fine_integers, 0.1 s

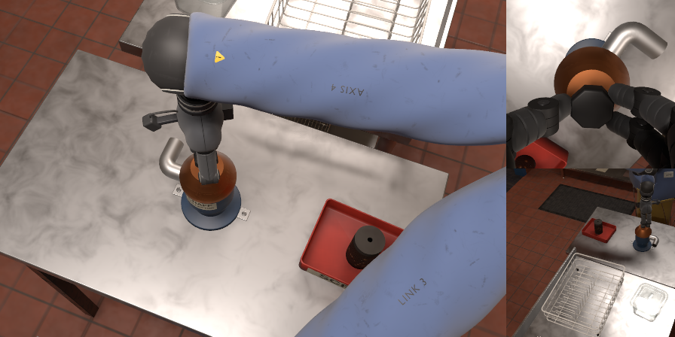R 527 -364 1068, -1 0 -100, 99 -14 -1, 32, tips 0 -28 176, 15 26 177, -15 26 177. Camera 87 -288 1918, 42 -16 -90, -31 -95 2
52695,-36361,106830,-23730,-20549,104,3187,0,-2827,17642,1517,2595,17734,-1517,2625,17728

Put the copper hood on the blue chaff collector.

52765,-36297,106765,-23700,-20572,101,1902,0,-2927,17642,1517,2695,17734,-1517,2725,17728
